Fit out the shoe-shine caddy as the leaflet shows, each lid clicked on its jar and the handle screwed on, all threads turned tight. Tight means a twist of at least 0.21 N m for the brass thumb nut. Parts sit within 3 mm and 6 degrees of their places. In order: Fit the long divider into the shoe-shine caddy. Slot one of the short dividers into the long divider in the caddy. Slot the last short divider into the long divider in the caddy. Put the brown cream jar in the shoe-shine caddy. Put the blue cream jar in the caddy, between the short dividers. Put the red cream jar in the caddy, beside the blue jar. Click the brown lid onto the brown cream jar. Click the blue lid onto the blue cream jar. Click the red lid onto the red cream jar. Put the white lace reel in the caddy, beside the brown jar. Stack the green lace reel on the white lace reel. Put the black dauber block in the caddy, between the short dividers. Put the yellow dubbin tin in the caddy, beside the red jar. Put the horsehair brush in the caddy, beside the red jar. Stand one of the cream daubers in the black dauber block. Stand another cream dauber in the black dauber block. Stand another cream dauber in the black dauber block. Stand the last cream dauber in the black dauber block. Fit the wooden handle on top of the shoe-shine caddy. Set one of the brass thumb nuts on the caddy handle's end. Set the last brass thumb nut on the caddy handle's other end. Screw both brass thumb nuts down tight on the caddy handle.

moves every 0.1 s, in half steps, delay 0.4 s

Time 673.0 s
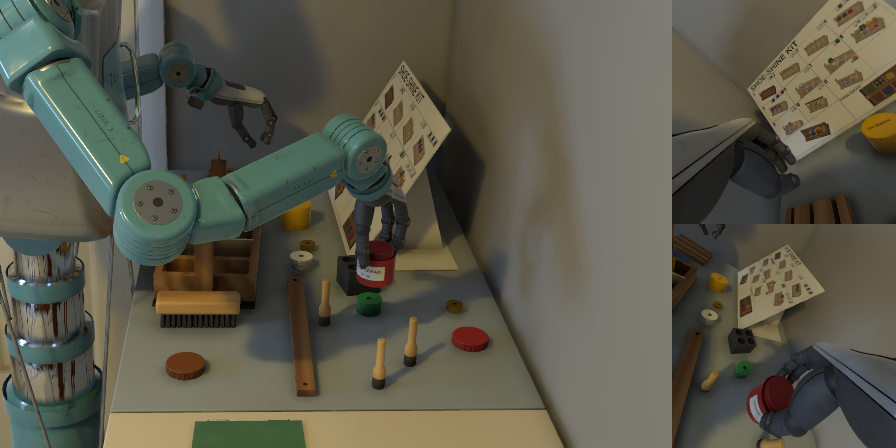C525 R524661581500600500558500581049t515514624i524578626m506578625e452625522 L472669719527596511411530466012t515467625i524439626m506440625e366646696

R420508556500462500500
R421512555500464500500
R420516553501464502500
R420516553501462502500
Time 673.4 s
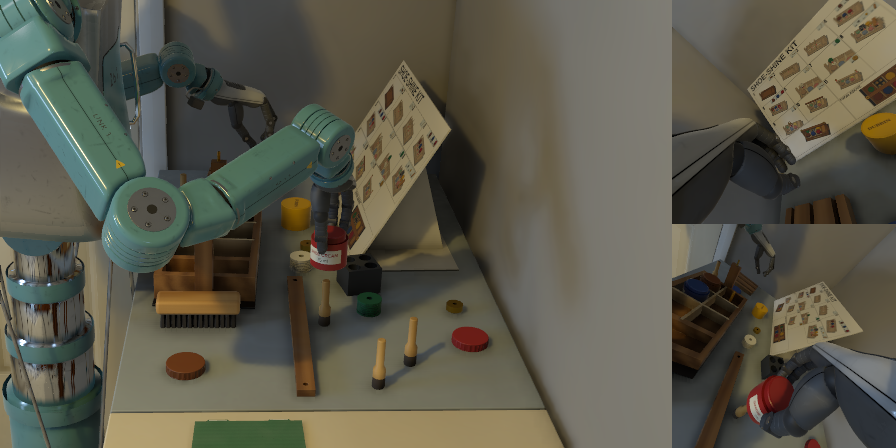C525 R504661594500600500530500595049t515514624i524578626m506578625e449627522 L472669719527596511411530466012t515467625i524439626m506440625e366646696

R421516555500462500500
R420514556500464500500
R420514556500464503500
R418514555500462503500
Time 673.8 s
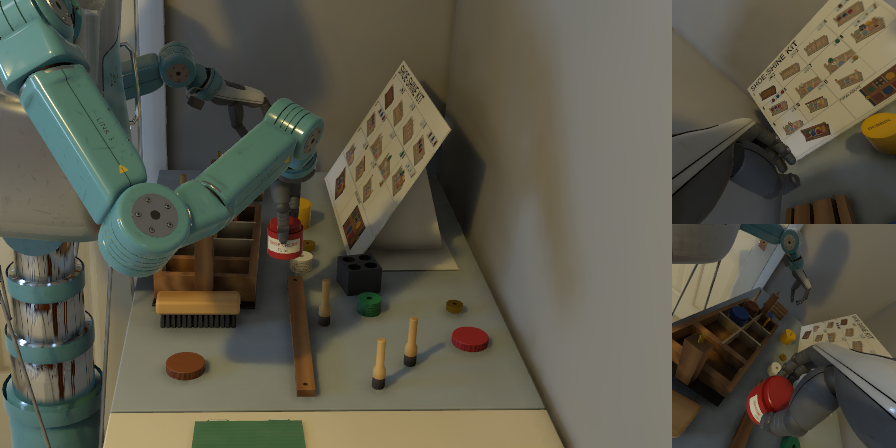C525 R487664606500600500503500600049t515514624i524578626m506578625e448631526 L472669719527596511411530466012t515467625i524439626m506440625e366646696

R421516555500462500500
R423516554500464500500
R428516550500468500500
R444518538501474502500
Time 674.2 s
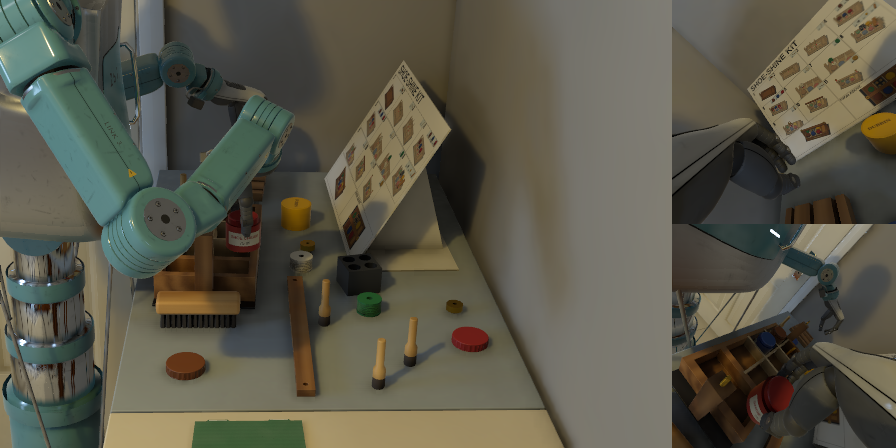C525 R470667618500600500475500597049t515514624i524578626m506578625e449635533 L472669719527596511411530466012t515467625i524439626m506440625e366646696

R461518525501482502500
R480512513
R494504505500498500500
R500500500
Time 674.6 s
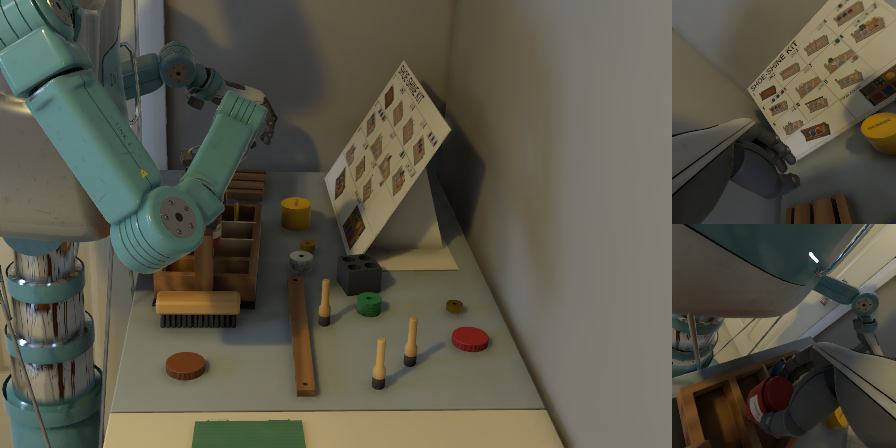C525 R453671630500600500451501587049t515514624i524578626m506578625e450638544 L472669719527596511411530466012t515467625i524439626m506440625e366646696

hold
R502504499
R502522499
R499542498
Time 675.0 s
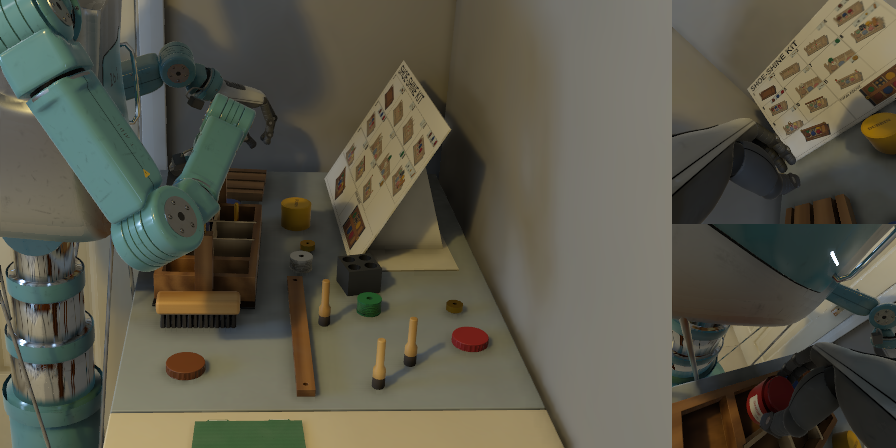C525 R448673633500600500444500583049t515514624i524578626m506578625e449640547 L472669719527596511411530466012t515467625i524439626m506440625e366646696

R499550498502500499500
R500546500
R500528500
hold
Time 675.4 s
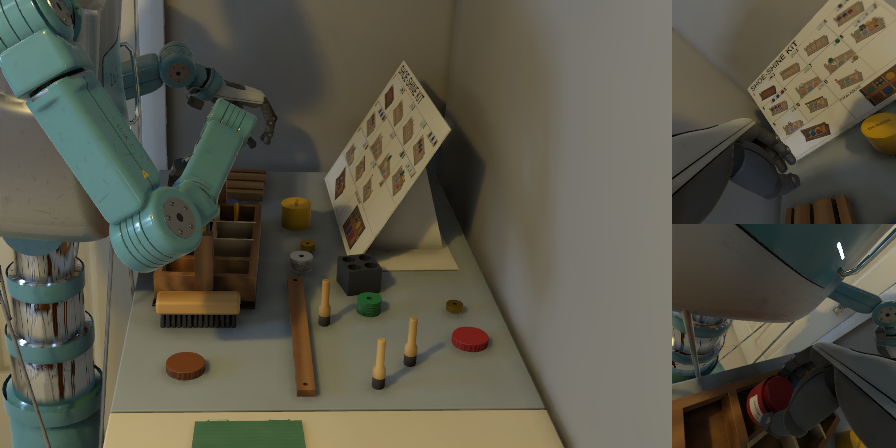C525 R448677633500600500444500583049t515514624i524578626m506578625e449640547 L472669719527596511411530466012t515467625i524439626m506440625e366646696

hold
hold
R500498497
R500500497
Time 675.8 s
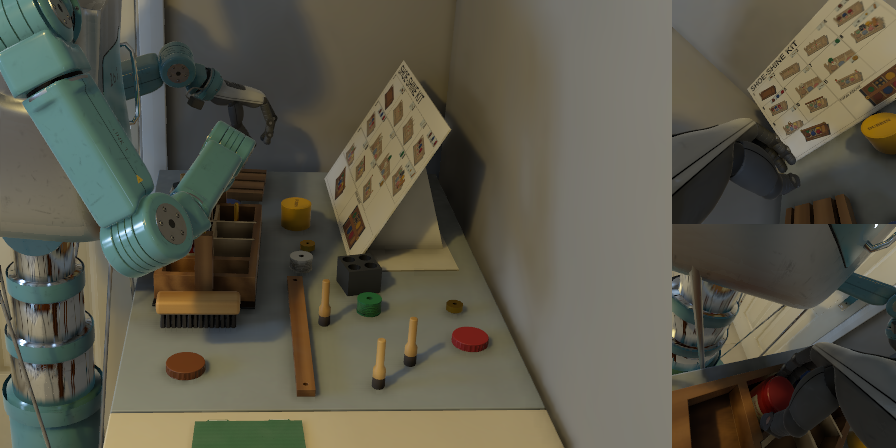C525 R448684633500600501444500583049t515514624i524578626m506578625e446642547 L471669719527596511411530466012t515467625i524439626m506440625e366646696

R502502499t500514498i500493499m500493499
Rt500505500i500497500m500497500
Rt500499500i500501500m500501500
Rt501498500
Rt501498500i500502500m500502500
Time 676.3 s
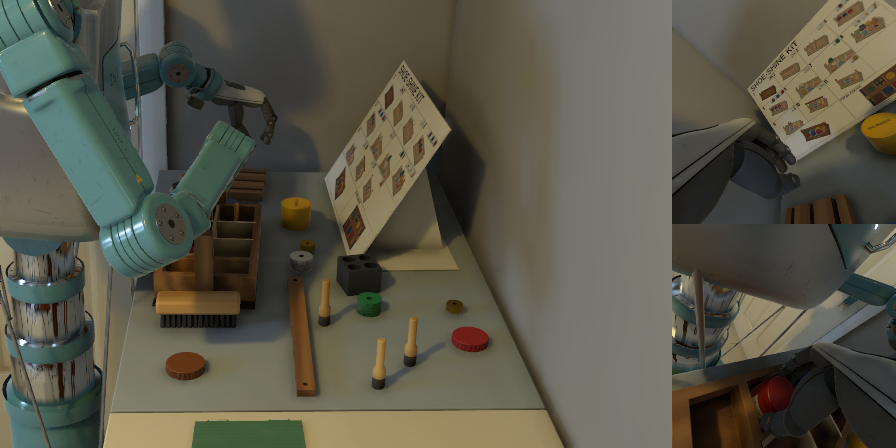C525 R448684633500600501444500583049t515514624i524578626m506578625e446642546 L471669719527596511411530466012t515467625i524439626m506440625e366646696

Rt501497500m500502500
Ri500501500m500502500
Rt501496500m500502500
R500498500t501494500i499502500m500504500
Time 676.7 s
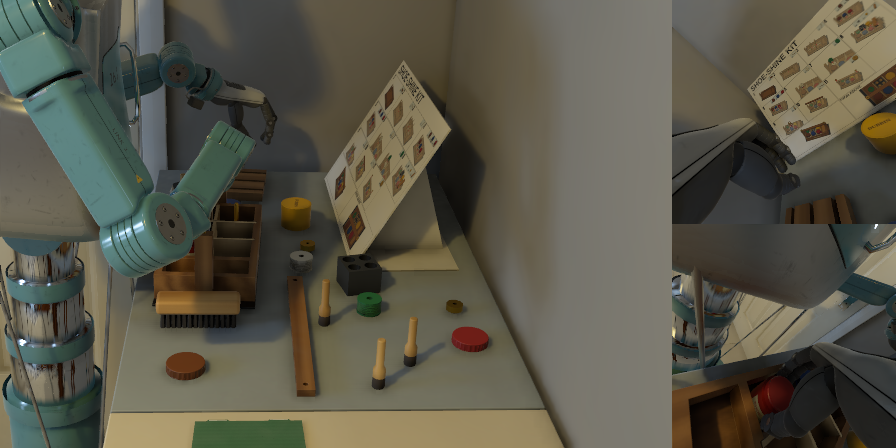C525 R448684633500600501444500583051t514513624i524580626m506579625e446642546 L471669719527596511411530466012t515467625i524439626m506440625e366646696

R499476498t502491500i499504500m500507501
R496454491498498501500t502491500m500507501
R484452469500494500500t500498500m500502500
R470464445500490500500t499502500m500499500
R462482421500486500500
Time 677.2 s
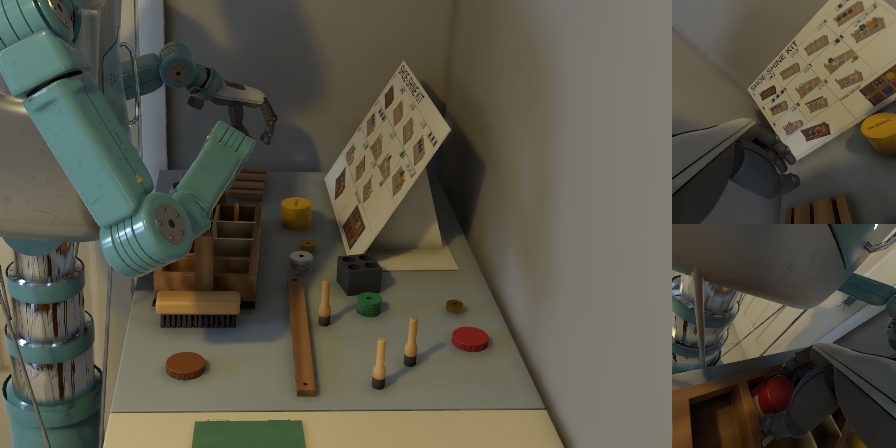C525 R448684633500600501444500583053t514513624i524582626m507581625e446642546 L471669719527596511411530466012t515467625i524439626m506440625e366646696

R460500405498482501500t500502500
R467508397500480503500
R477510394500478503500t500501500
R490510392500478500500
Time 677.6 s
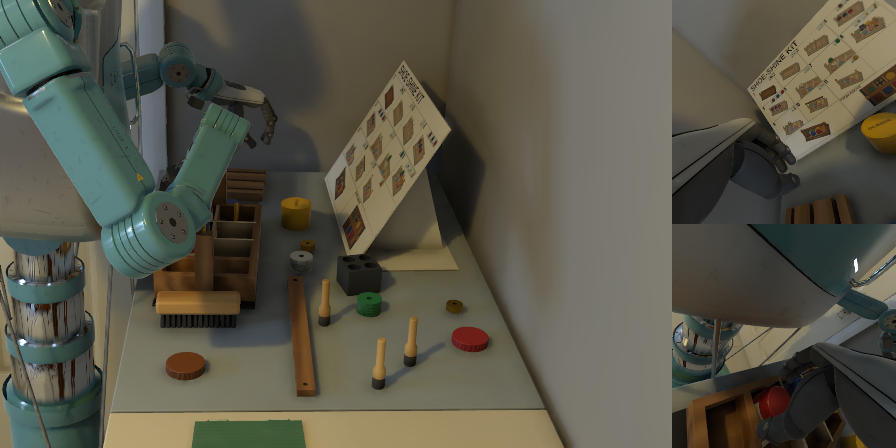C525 R445675626501600500440500580064t515506624i523585626m507586625e447640541 L472669719527596511411530466012t515467625i524439626m506440625e366646696

R502512390500478500500
R514518393498478501500
R525526398498478501500
R539530402498480501500
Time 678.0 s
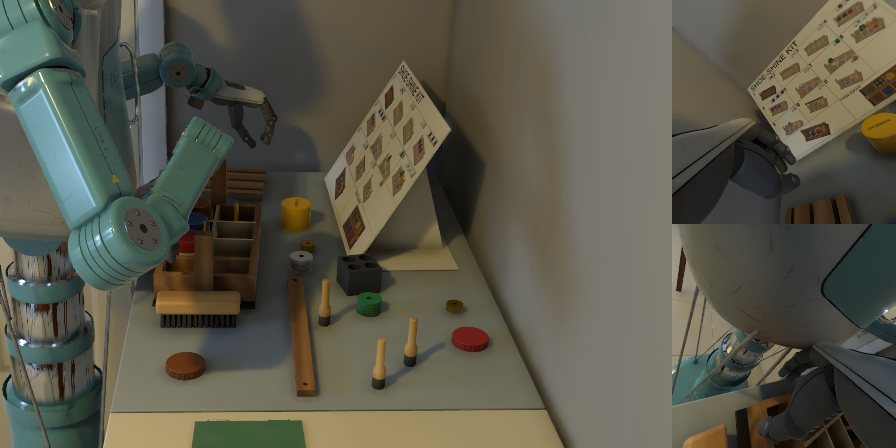C525 R438676605500600501430500571062t515508624i523585626m507585626e440633521 L472669719527596511411530466012t515467625i524439626m506440625e366646696

R548530405498480501500
R556528412499480498500
R558526421499482498500
R550520440499486498500
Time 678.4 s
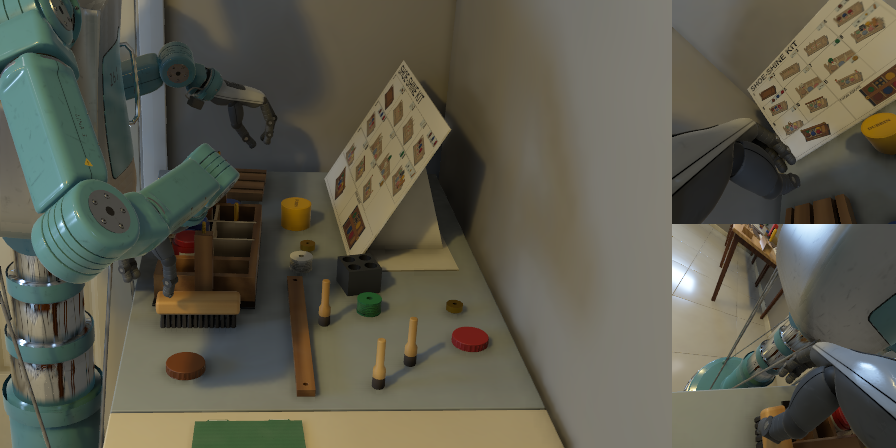C525 R440680582500600501419500559062t515508624i523585626m507585626e435622506 L471669719527596511411530466012t515467625i524439626m506440625e366646696

R535514461500492500500
R518506481500496500500
hold
hold
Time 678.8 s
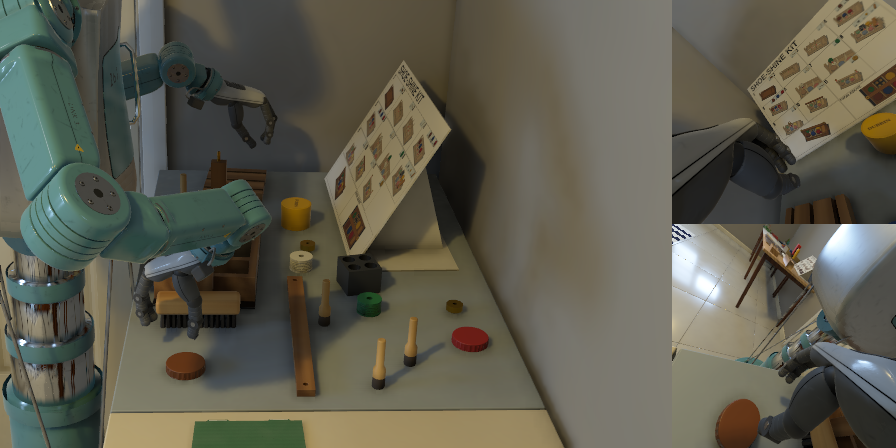C525 R450685565500600501412500548062t515508624i523585626m507585626e435616502 L471669719527596511411530466012t515467625i524439626m506440625e366646696

hold
R500498500 L500496500
R500484500499500498500e495492504 L500484500e502486496
R500468500e489478506 L500466500e502470493
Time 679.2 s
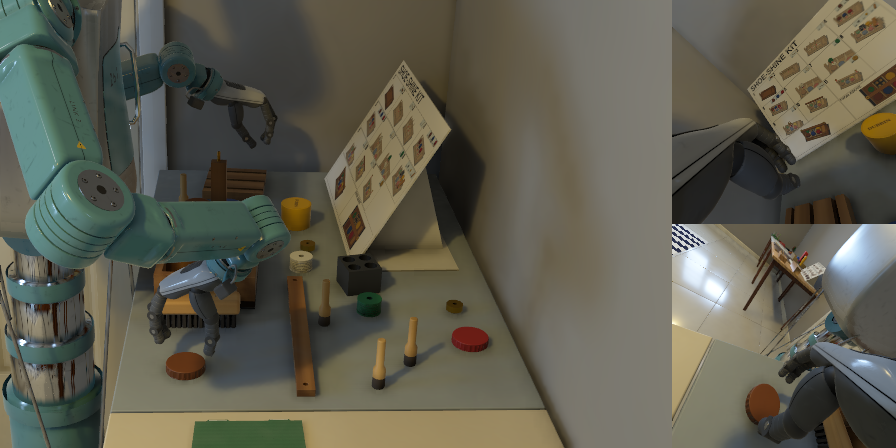C525 R456687557499600501410499543062t515508624i523585626m507585626e436615502 L472669719527596511411530466012t515467625i524439626m506440625e366646696

R500454500e489468506 L500454500e501460494
R500446500e491464504 L500446500e503460498
R500446500e492462503 L500446500500500500500e503460498
R500454500e494464505 L500454500e500460497
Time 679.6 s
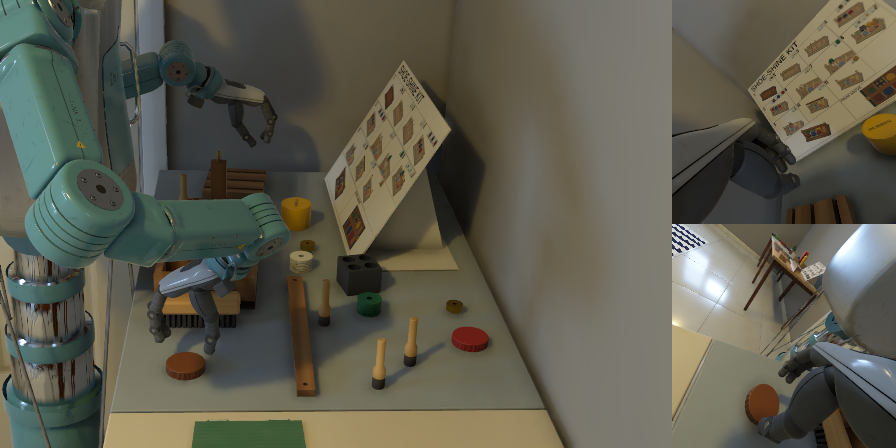C525 R456687557500600501410500543062t515508624i523585626m507585626e435615502 L472668719527596511411530466012t515467625i524439626m506440625e367645696

R500458500e494466505 L500458500e500462497
R500460500e494466505 L500460500e502462499
R500464500e495468506 L500464500e500462497
R500476500e494474509 L500476500e500464493
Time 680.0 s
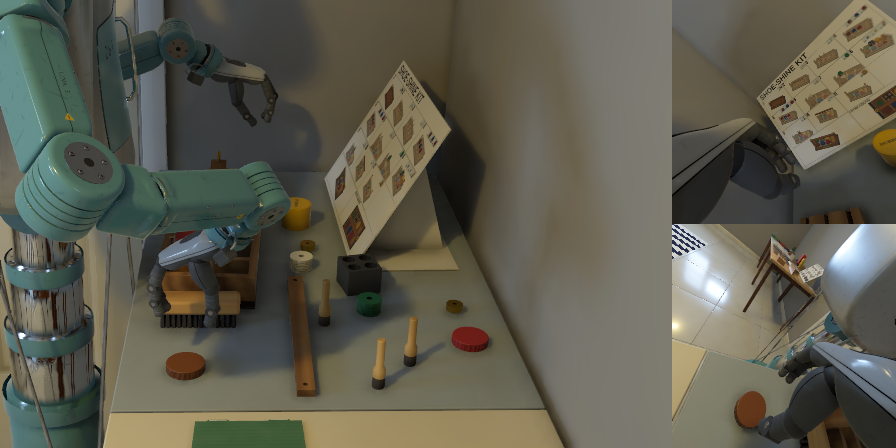C525 R456675557500600500410500543062t515508624i523585626m507585626e433607503 L472656719528595511411530466012t515467625i524439626m506440625e367636695

Re496490508 Le500480493
hold
hold
hold
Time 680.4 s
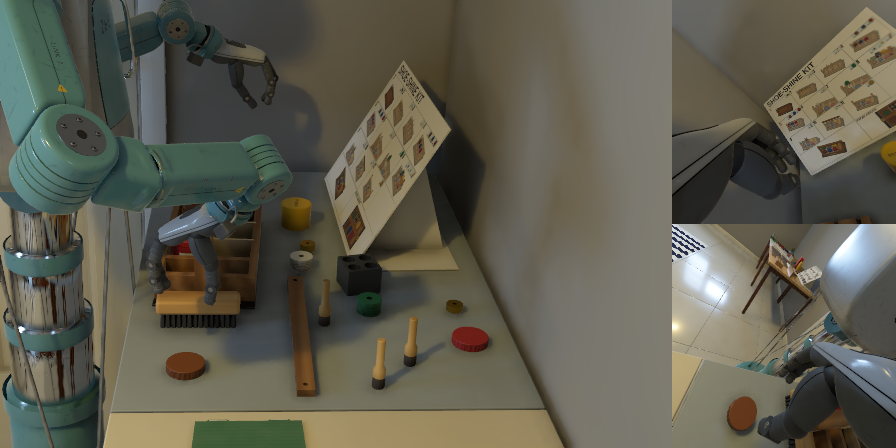C525 R456666557500600500410500543062t515508624i523585626m507585626e431599504 L471648719528595511411530466012t515467625i524439626m506440625e367628695

hold
R499526498
R499556498
R498582501500500503500
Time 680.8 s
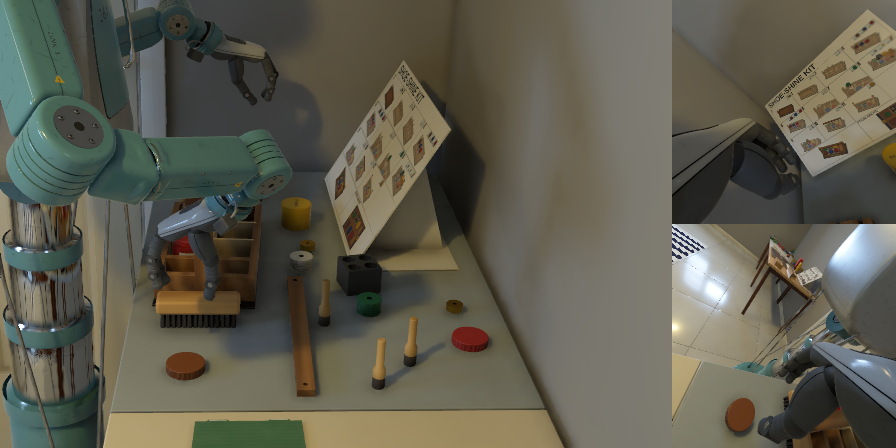C525 R456665558500600500410500543062t515508624i523585626m507585626e431598505 L472647719528595511411530466012t515467625i524439626m506440625e367626694

R498592501
R497580500
R499556498
R499528498
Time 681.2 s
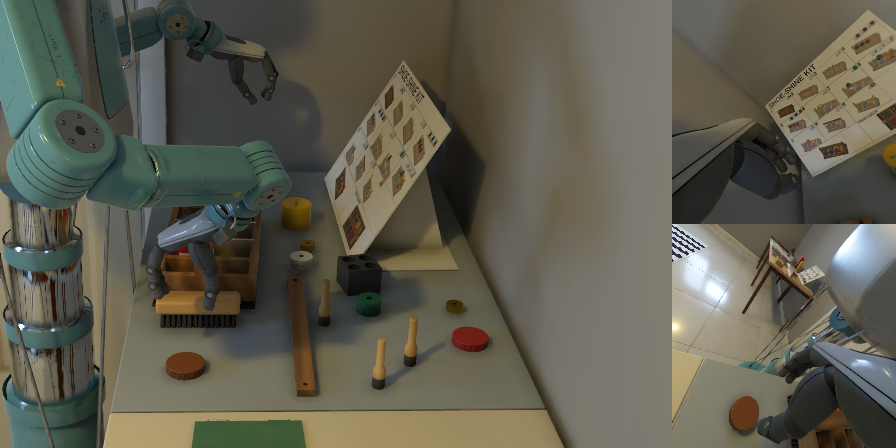C525 R456671557500600500410500543062t515508624i523585626m507585626e430600507 L471647719528595511411530466012t515467625i524439626m506440625e367626694

hold
R500500500
hold
R500502500
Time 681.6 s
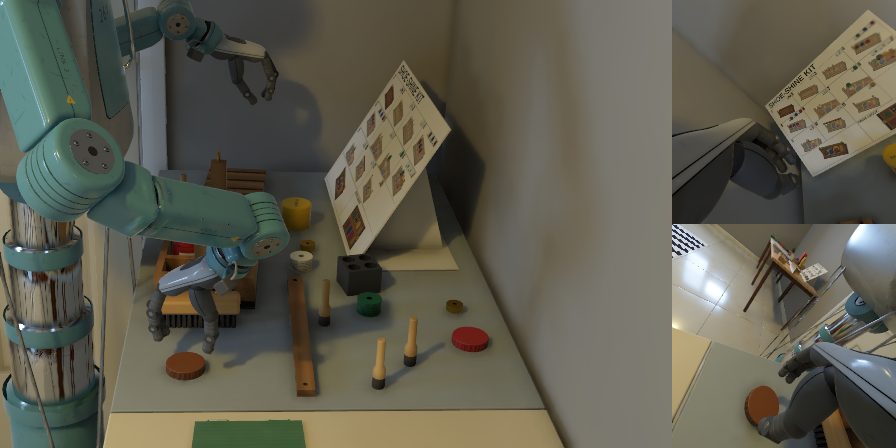C525 R456686557499600500410499543062t515508624i523585626m507585626e431607513 L472647719528595511411530466012t515467625i524439626m506440625e367626694

R501516502499500498500
R503532500
R503536500
R500530500
R498518501
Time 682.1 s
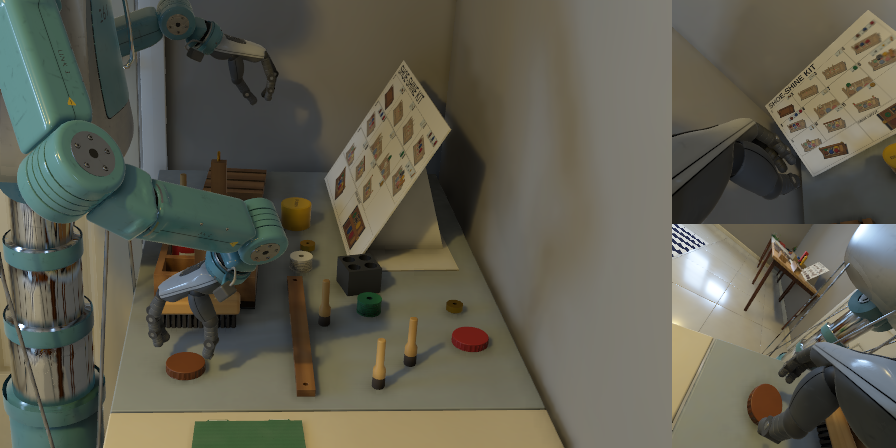C525 R456689557499600500410499543062t515508624i523585626m507585626e431608514 L472647719528595511411530466012t515467625i524439626m506440625e367626694

R500506500
hold
Rt500503500i501499500m500497500
Rt500505500i501497500m500495500
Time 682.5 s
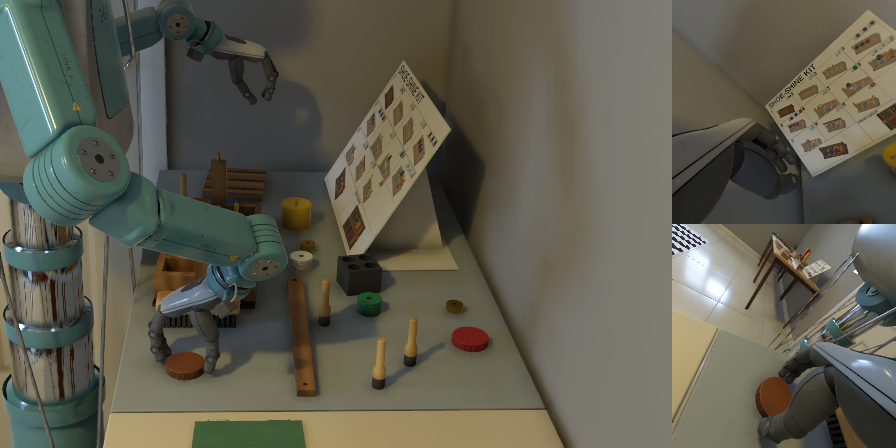C525 R456696557500600500410500543062t515508624i523585626m507585626e431610517 L472647719528595511411530466012t515467625i524439626m506440625e367626694

Rt500505500m500495500
Rt500505500i500496500m500495500
Rt500504500i500496500m500495500
Rt500499500i500495500m500500499
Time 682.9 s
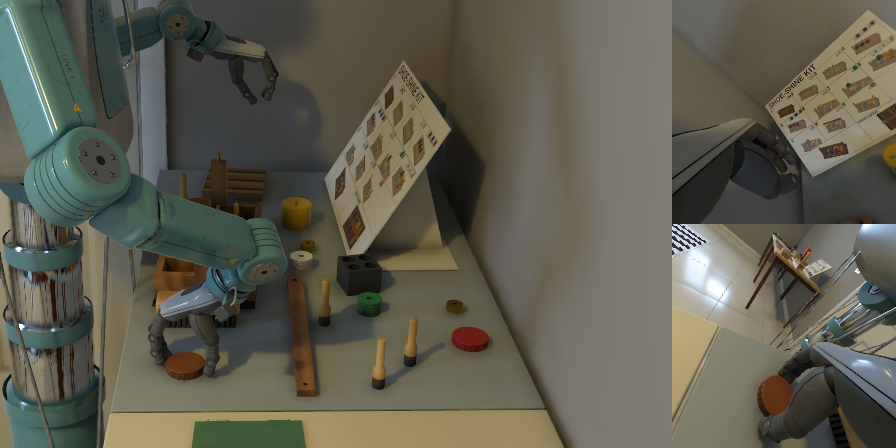C525 R456696557500600499410500543059t515510624i524585626m507584626e432611518 L472647719528595511411530466012t515467625i524439626m506440625e367626694

Ri500495500
Rt500505499i499498499m500497499
Rt501517498i499495499m500492499
Rt502526496i499490498m500488498
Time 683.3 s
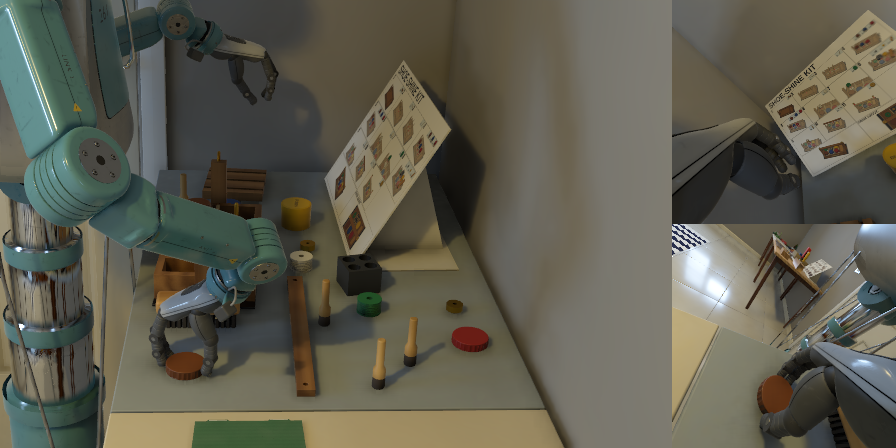C525 R456696557500600499410500543052t515513624i524580626m506580626e432611518 L471647719528595511411530466012t515467625i524439626m506440625e367626694

R498496501t502527495i499487498m499487497
R494476509500502500500t502527495i499486498m499486497
R489456518500506500500
R474444542502512499500
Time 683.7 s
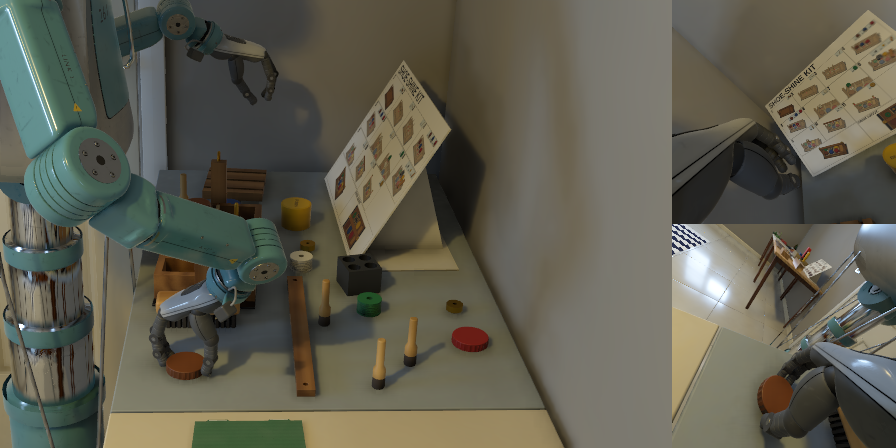C525 R456696557500600499410500543049t515514624i524579625m506579625e432611518 L472647719528595511411530466012t515467625i524439626m506440625e367626694

R461442568502518499500t501527494
R456442581501522502500
R457446586501524502500
R459458592501526502500
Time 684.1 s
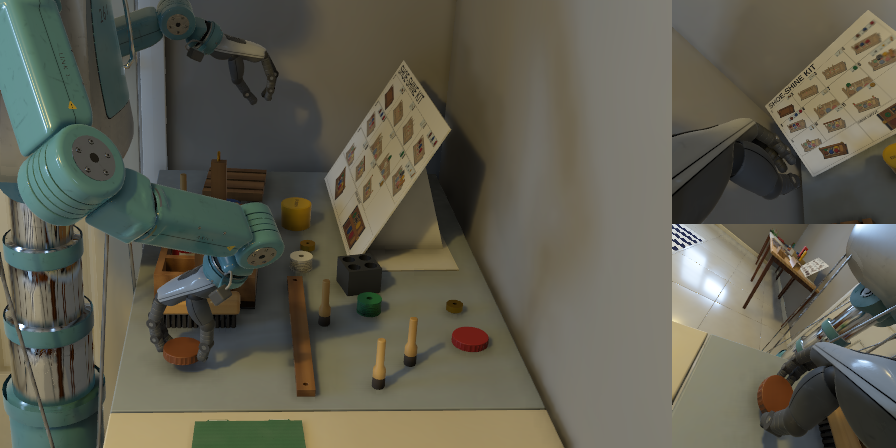C525 R454690560500600499411500546048t516515624i524578625m506578625e430609515 L472647719528595511411530466012t515467625i524439626m506440625e367626694

R462472599501528502500
R466480604501530502500
R470484606500530500500
R476484607500528500500
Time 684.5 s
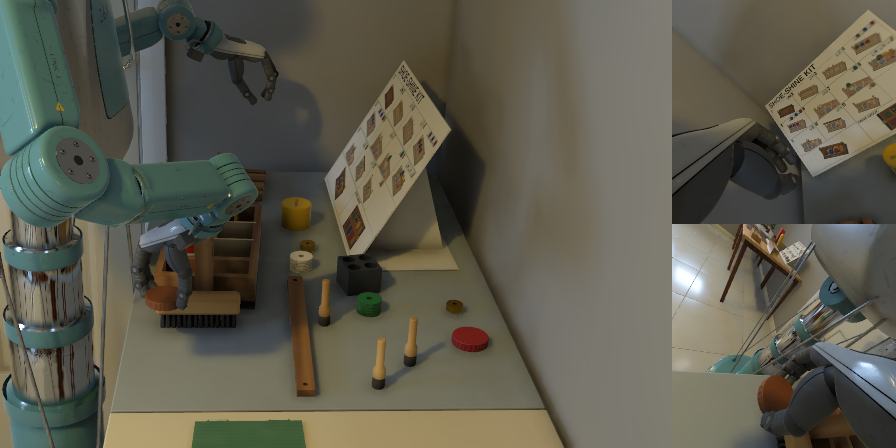C525 R446679575501600500418501558048t515515624i524578625m506578625e426609513 L471647719528595511411530466012t515467625i524439626m506440625e367626694

R481484607503530500500
R490484608503530500500
R495484609500530500500
R502484609500530500500
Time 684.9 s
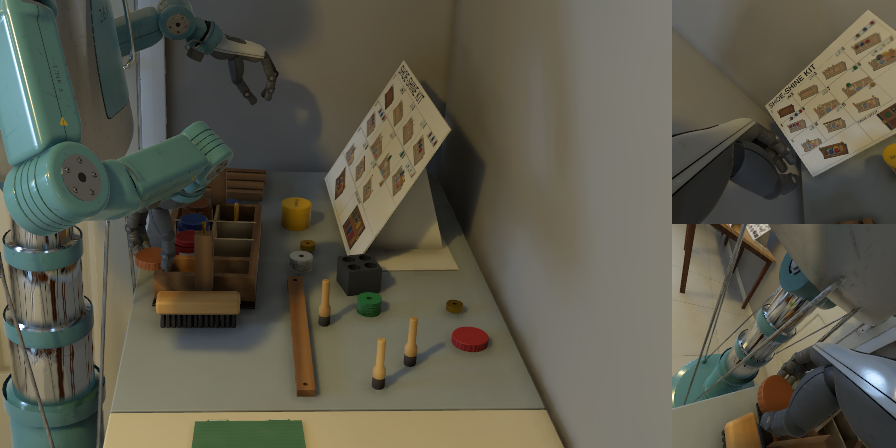C525 R438674600500600499434501576048t515515624i524578625m506578625e425616521 L471647719528595511411530466012t515467625i524439626m506440625e367626694

R507484608502528499500
R511486607502528499500
R517486608502528499500
R524484607502528499500e497506598
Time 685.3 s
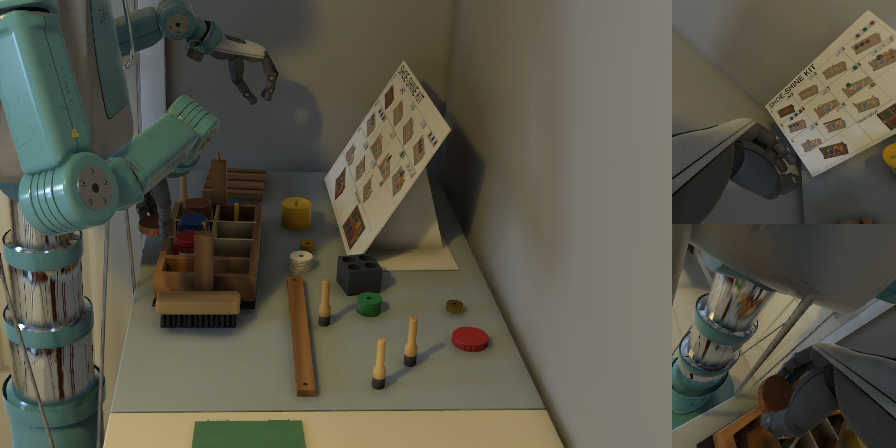C525 R437671621500600500450500587048t515515624i524578625m506578625e424624536 L471646719528595511411530466012t515467625i524439626m506440625e367626694

R529484604502528499500
R531488597502526499500e516490583
R531496584502522499500e540480562
R524524557502516499500e545478533
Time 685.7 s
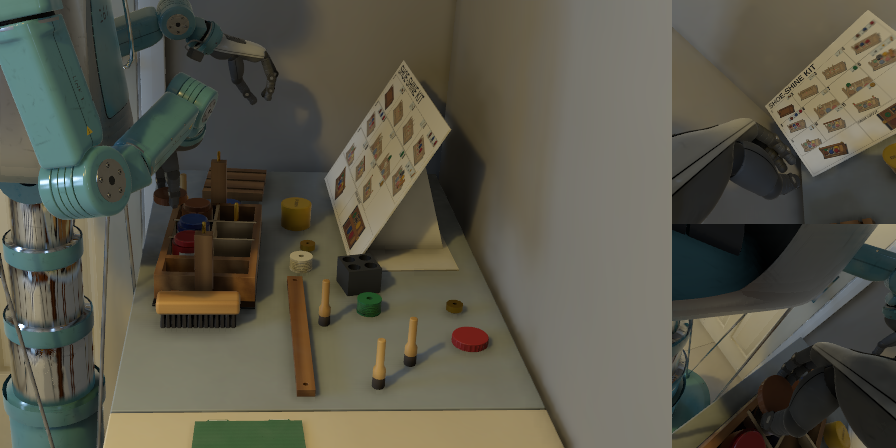C525 R440667647500600500472500596048t515515624i524578625m506578625e424628556 L471646719528595511411530466012t515467625i524439626m506440625e367626694

R513550527502508499500e537484509
R504558509e526490498
R502550499e519492495
R502530496m500486496e511496494
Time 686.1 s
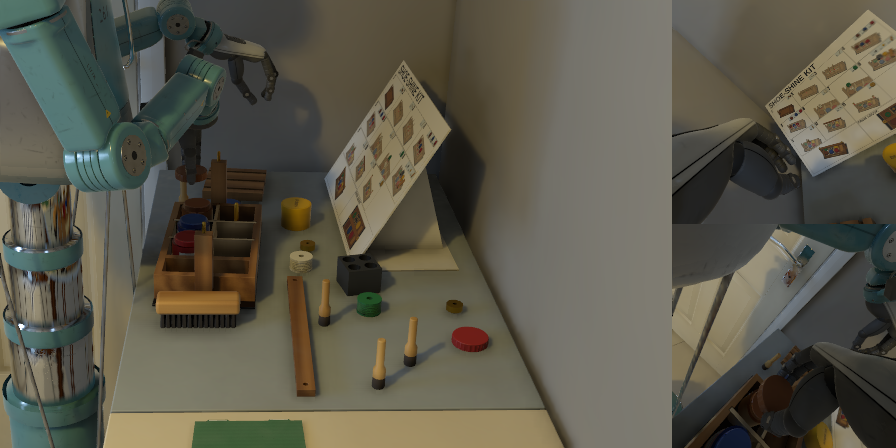C525 R446666667500600500490500599048t515515624i524578625m506578625e428626574 L471647719528595511411530466012t515467625i524439626m506440625e367626694

Re505498496
R500502500
hold
hold
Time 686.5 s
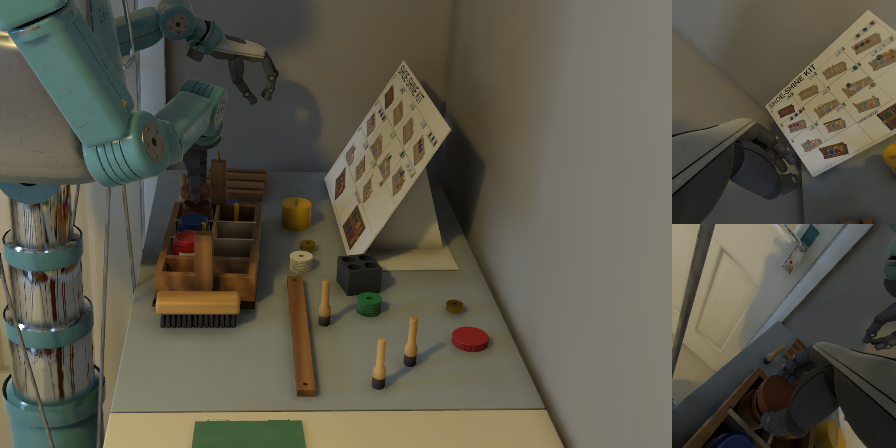C525 R447677669500600500492500600048t515515624i524578625m506578625e434623576 L472646719528595511411530466012t515467625i524439626m506440625e367626694

R500506497
R502512496e509498496
R500514497498502501500e515494496
R502514499e514494499
R500512500e510494500
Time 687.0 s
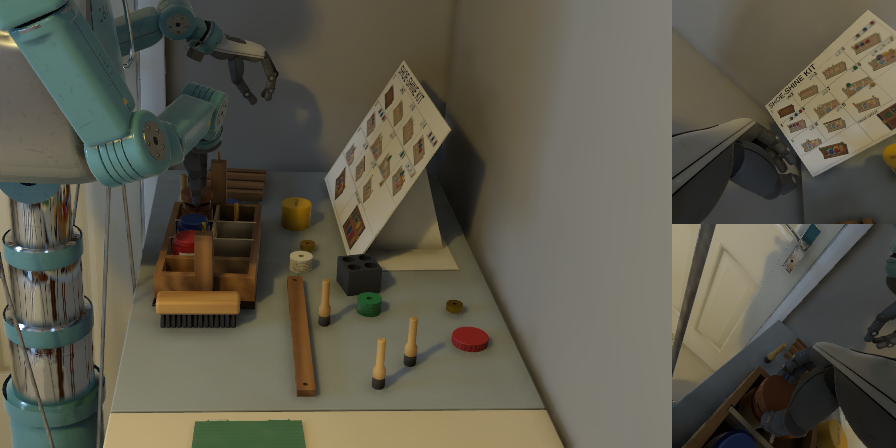C525 R447677669500600501492499600048t515515624i524578625m506578625e435623575 L472647719528595511411530466012t515467625i524439626m506440625e367625694

R500512500e510494500
R500512500e510494500
R500510500e510494500
R499514498e510494500
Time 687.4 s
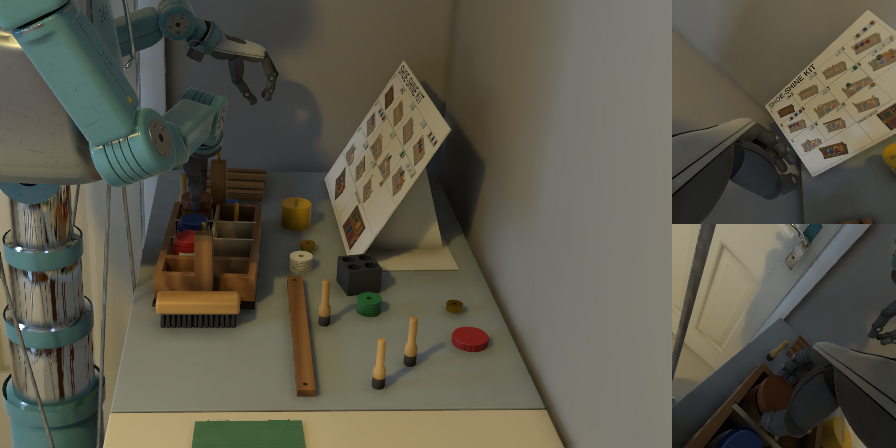C525 R447680668500600500492500600048t515515624i524578625m506578625e437622575 L472647719528595511411530466012t515467625i524439626m506440625e367626694

R500516497e507496500
R500516497e503498500
hold
R500506497
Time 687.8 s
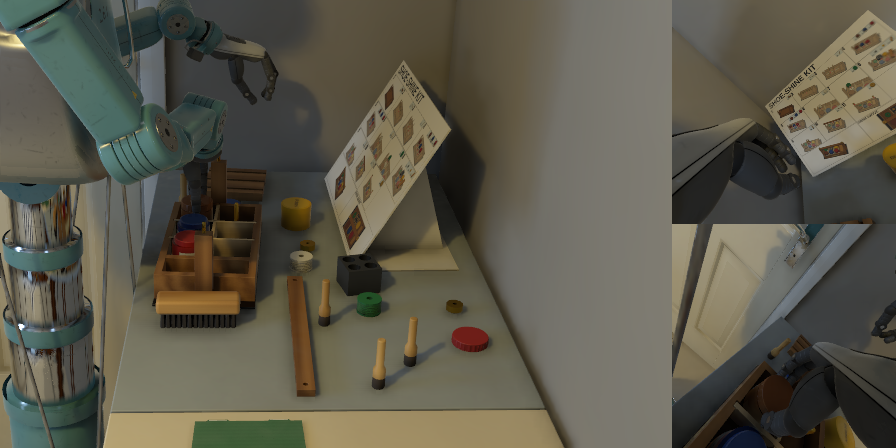C525 R447681669500600501492499600048t515515624i524578625m506577625e440621575 L471646719528595511411530466012t515467625i524439626m506440625e367626694

R500500497e509496496
R500500497e512496496
R500500497e505498496
R499500498
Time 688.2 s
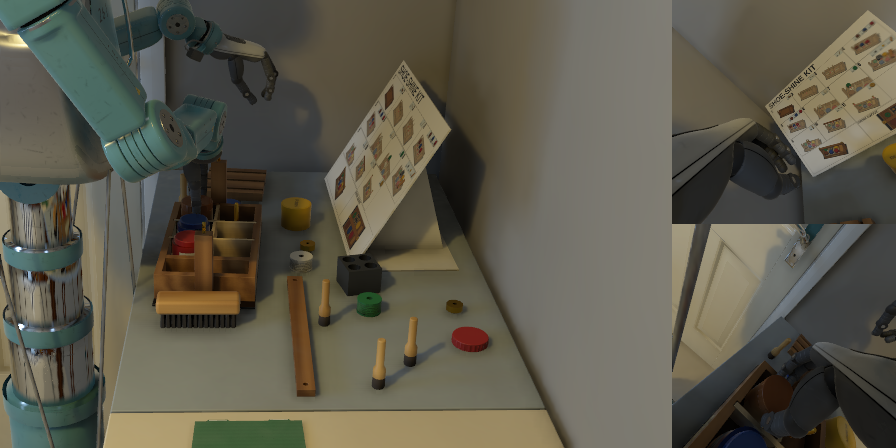C525 R447682669500600501492499600048t515514624i524577625m506577624e441620575 L471646719528595511411530466012t515467625i524439626m506440625e367625694

hold
hold
hold
R498498501
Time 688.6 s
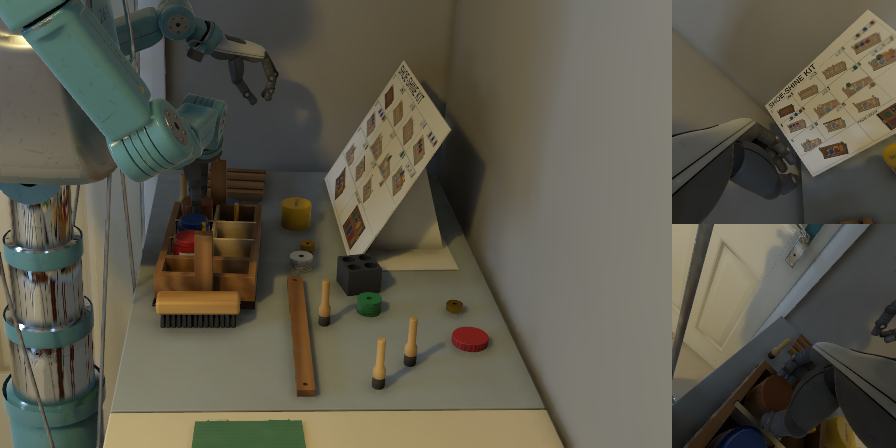C525 R447682668500600500493500600048t515514624i524577625m506577625e443619575 L471647719528595511411530466012t515467625i524439626m506440625e367626694

R498496504e511492502
Re514490502
R501500502t502521497i498491499m500490498
Rt501507499i499497499m500496499
Rt500499500i500501500m500501500
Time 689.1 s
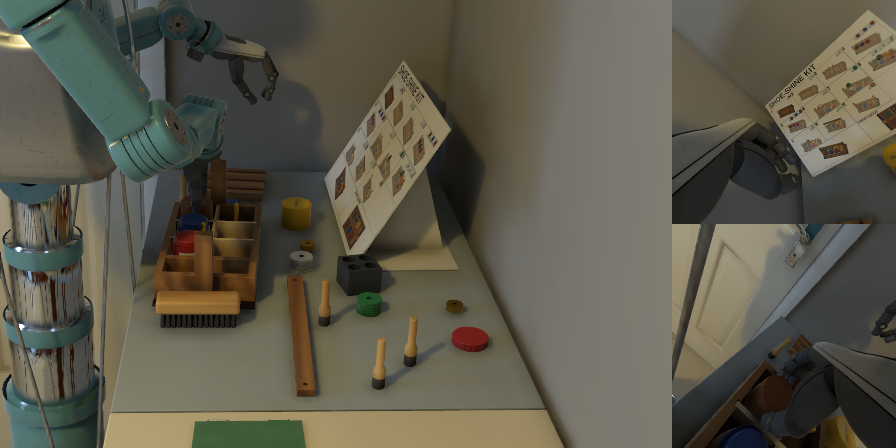C525 R447682668500600500492500600048t515514624i524577625m506577625e442619574 L472647719528595511411530466012t515467625i524439626m506440625e367626694

Rt500499500m500501500
Rt500499500i501502500m500502500
Rt500498500i500502500m500502500
R500494500i500503500m500503500e509494498 L499504498t500502500i500498500m500498501
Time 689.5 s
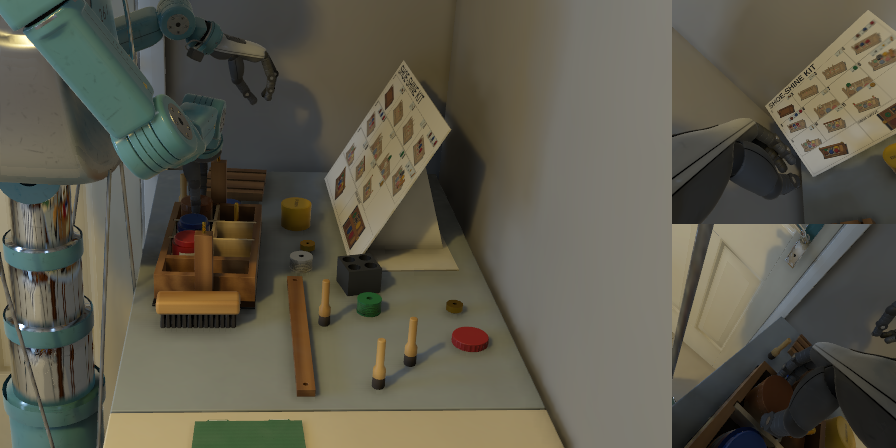C525 R447682669500600500492500600050t515513624i524578625m506578625e444618575 L472647719528595511411530466012t515467625i524439626m506440625e367626694

R500472500i500502500m500501500 L493522490499508506500t500508500i500492500m500492501e486488528
R500448500 L487548480500516513500t500513500i500487500m500487500e478480544
R503428498t500501500 L479572469501522517500t500517500i500484500m500484500e476480538
R507420490500502500500m500501500 L472588461499528518500t500518500i500483500m500483500e480482530
R522442463500512500500 L470596457497530520500e487484533
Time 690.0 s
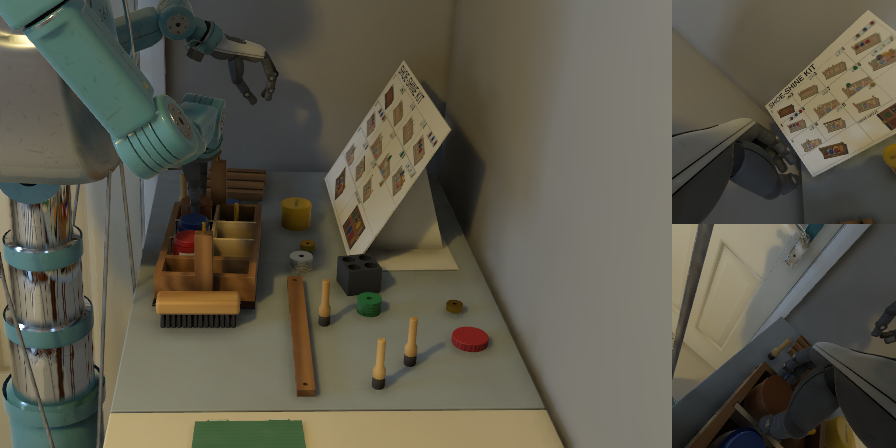C525 R447681669500600500493500600055t515511624i524581625m506581625e445618575 L471647719528595511411530466013t515467625i524439626m506439625e367626694

R536472438500522500500t500501500i499500500 L470598457496530521500e498486537
R548494418498528501500 L470596457496532521500e506490538
R555502408498530501500 L472590461495530519500
R557504404500532500500 L478570471494522515500
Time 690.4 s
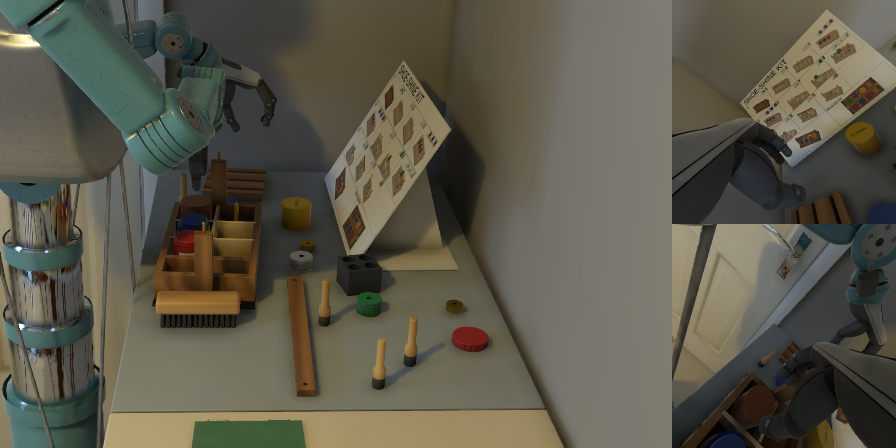C525 R448667668500600501493499600056t515511624i524582625m506581625e449615572 L467661712518598508404519480048t515485625i524421626m506421626e363622702

R557504404500534500500 L484548479494516509500
R557504404500534500500 L493524488
R557504404500532500500 L498508497500502503500
R559504402498532501500
